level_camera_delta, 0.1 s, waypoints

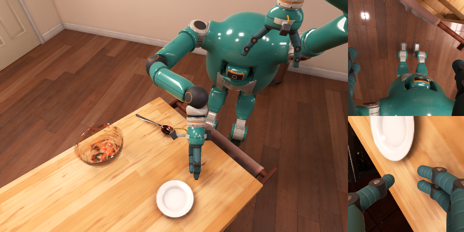R 57 626 315, -1 74 -67, 1 67 74, 31, tips 0 -25 145, 12 23 146, -12 23 146. L 284 370 562, 0 100 0, -94 0 35, 126, tips 0 75 145, 12 -74 147, -12 -74 147. Camera 1593, -1 75 66, 100 2 0

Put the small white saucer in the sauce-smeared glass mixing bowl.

R470501499501500500501t500500500i500500500m500500500 L500500500
